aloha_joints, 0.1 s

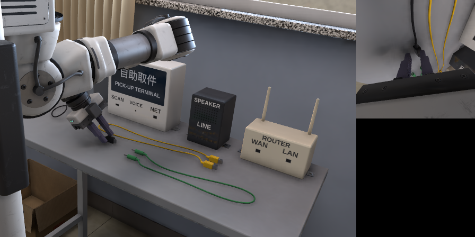R joints 8 98 -114 119 -111 96 22, 613 216 27, 44 -37 -82, 90 12 42, 21. Torso joints 629. Camera -66 -548 531, 74 55 -39, 62 -78 10
[0.135, 1.712, -1.997, 2.083, -1.935, 1.678, 0.384, 0.19, 0.629]

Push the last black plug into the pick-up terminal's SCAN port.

[0.136, 1.708, -2.003, 2.059, -1.941, 1.661, 0.361, 0.19, 0.628]
